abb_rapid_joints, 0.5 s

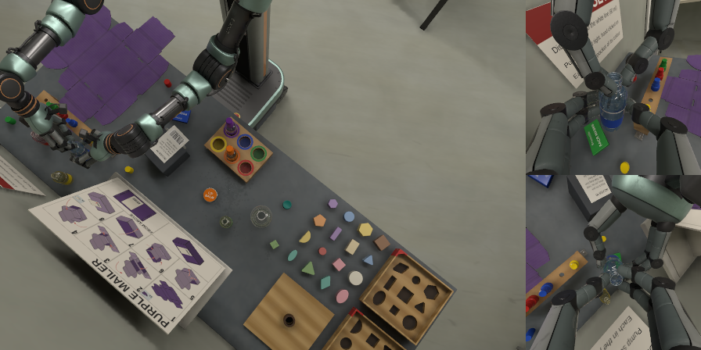R joints 62 -16 42 14 -92 -39, 690 18 258, 11 41 -91, 56 73 39, 8, tips 0 -12 145, 12 14 146, -12 12 147. L joints 31 -5 77 40 -70 20, 692 41 221, 51 -67 -53, -86 -46 -25, 29, tips 0 23 144, 12 -24 146, -12 -24 146. Torso joints 843. Base. Camera 558 624 1303, -13 -10 -99, -63 78 0
T_ROB_R: MoveAbsJ [61.9,-16.2,41.6,14.1,-91.9,-39.2], vmax, fine, tool0;
T_ROB_R: g_MoveTo 7.6;
T_ROB_R: Set_thumb [0.0,-11.8,145.1];
T_ROB_R: Set_index [11.5,13.7,146.4];
T_ROB_R: Set_middle [-11.5,12.1,146.5];
T_ROB_L: MoveAbsJ [30.5,-5.3,76.6,40.2,-69.6,20.2], vmax, fine, tool0;
T_ROB_L: g_MoveTo 29.4;
T_ROB_L: Set_thumb [0.0,22.6,144.1];
T_ROB_L: Set_index [11.5,-24.1,146.0];
T_ROB_L: Set_middle [-11.5,-23.7,145.8];
Set_torso [843.2];
Set_base [0.0,0.0,0.0];

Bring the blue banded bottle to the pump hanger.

T_ROB_R: MoveAbsJ [61.8,-16.1,41.7,14.2,-92.0,-39.2], vmax, fine, tool0;
T_ROB_R: g_MoveTo 18.2;
T_ROB_R: Set_thumb [0.0,-17.7,144.6];
T_ROB_R: Set_index [11.5,19.8,146.1];
T_ROB_R: Set_middle [-11.5,18.0,146.0];
T_ROB_L: MoveAbsJ [30.4,-5.3,76.9,40.2,-69.7,20.2], vmax, fine, tool0;
T_ROB_L: g_MoveTo 14.5;
T_ROB_L: Set_thumb [0.0,-6.0,130.4];
T_ROB_L: Set_index [11.5,-0.3,137.1];
T_ROB_L: Set_middle [-11.5,0.0,136.7];
Set_base [-0.1,0.0,0.0];
